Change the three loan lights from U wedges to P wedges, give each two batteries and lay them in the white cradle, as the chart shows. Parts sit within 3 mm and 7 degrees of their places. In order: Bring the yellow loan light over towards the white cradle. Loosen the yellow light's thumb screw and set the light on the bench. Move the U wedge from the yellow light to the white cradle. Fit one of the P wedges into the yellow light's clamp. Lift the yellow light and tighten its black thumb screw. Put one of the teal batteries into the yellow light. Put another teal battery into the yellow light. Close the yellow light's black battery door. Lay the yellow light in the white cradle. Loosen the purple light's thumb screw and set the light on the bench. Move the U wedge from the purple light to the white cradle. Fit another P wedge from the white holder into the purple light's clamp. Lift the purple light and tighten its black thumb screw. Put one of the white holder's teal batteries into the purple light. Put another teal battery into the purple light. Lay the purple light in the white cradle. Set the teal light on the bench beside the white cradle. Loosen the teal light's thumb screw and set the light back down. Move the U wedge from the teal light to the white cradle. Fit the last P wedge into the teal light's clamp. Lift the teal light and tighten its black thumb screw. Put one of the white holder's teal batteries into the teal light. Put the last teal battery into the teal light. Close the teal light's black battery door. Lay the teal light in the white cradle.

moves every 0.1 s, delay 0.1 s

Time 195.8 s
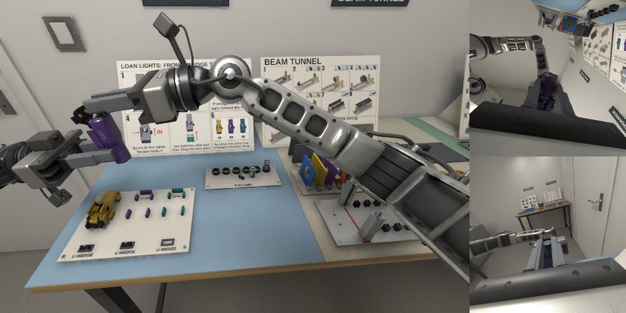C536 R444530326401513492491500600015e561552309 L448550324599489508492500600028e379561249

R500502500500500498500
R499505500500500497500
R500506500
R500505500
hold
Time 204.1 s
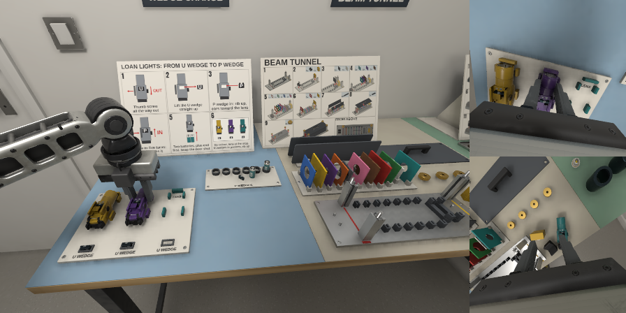C536 R667568334507598519591501459044e623530266 L443594334497600504600502508028e395546280

R515535502501505499500
R505535502
R501529501
R500517501
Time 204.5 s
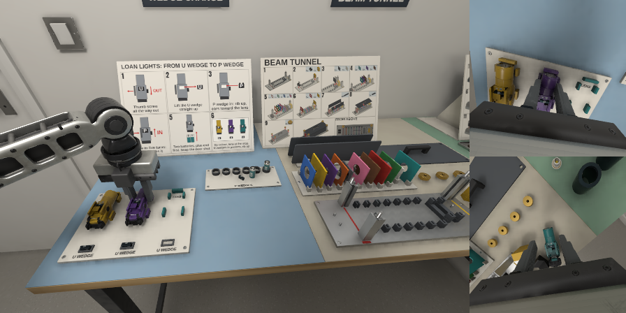C536 R673582334510598519588500453044e623533267 L443594334497600504600502508028e395546280

hold
hold
hold
hold
R501514502 L500500500500500500512
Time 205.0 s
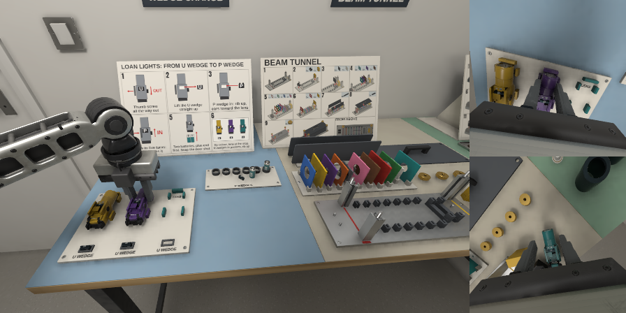C536 R673585334510598520588500453044e623534267 L443594334497600504600502508028e395546280

R502528504500500499500 L500497500
R502531503 L500484500
R500525501 L500470500500500500506
R500514500 L500465500
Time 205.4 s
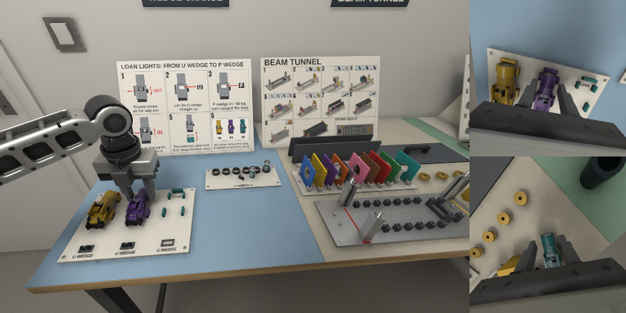C536 R674594335511597519588500453044e622536268 L443591334498600504600502508040e395545280

L500469500
R500500500 L500482500e501489502
L500494500
hold
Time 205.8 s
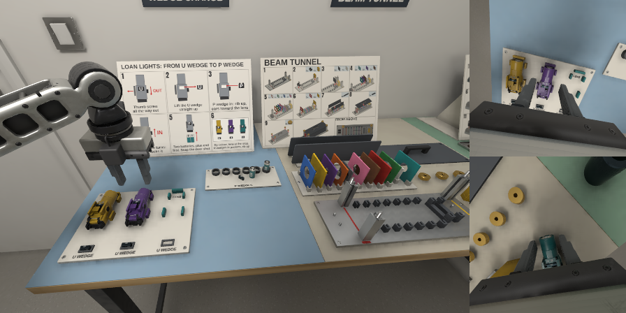C536 R673598335511597520588500453044e622538269 L443580334498600504600502508046e395540281

R500500499500500500460
R500500500500500500460
R500500500500500500467
hold
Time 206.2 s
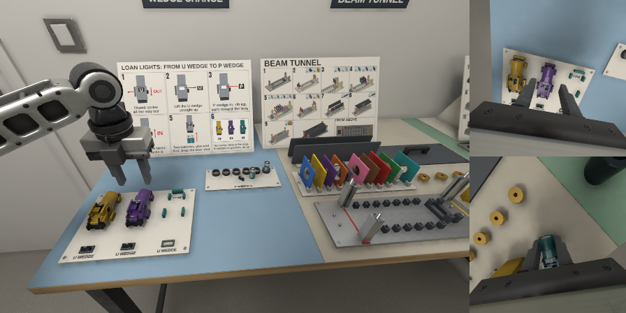C536 R673598335511597520588500453028e622538269 L443580334498600504600502508046e395540281

hold
hold
R500485500
R500469500
R500456500
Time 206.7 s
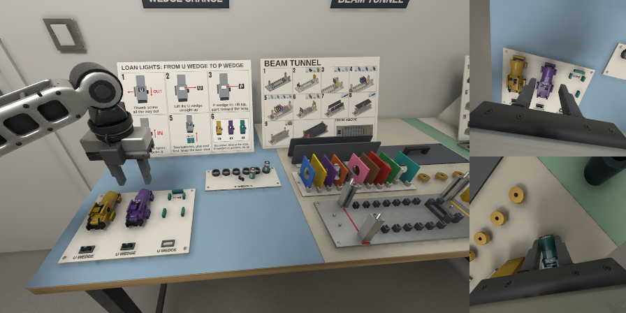C536 R673594335511597520588500453028e622536268 L443580334497600504600502508046e395540281

R497451500
R488451500500499500500
R476458499500498500500
R462474498500496500500
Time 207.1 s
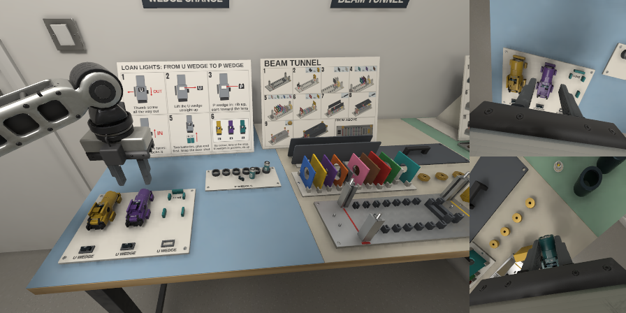C536 R670574335511597520589500454028e624531264 L443580334498600504600502508046e395540281

R451489498500495501500
R446498498499495501500
R445500498499495501500
R445501498500495501500
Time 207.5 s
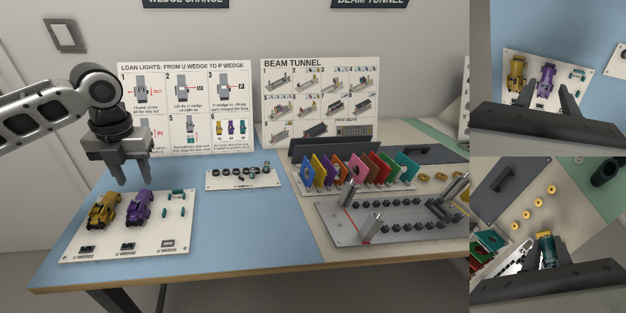C536 R650569334510597521592499460028e627532254 L443580334498600504600502508046e395540281

R445501497500495501500
R445501497499495501500
R444501498499494501500
R444502498500494501500
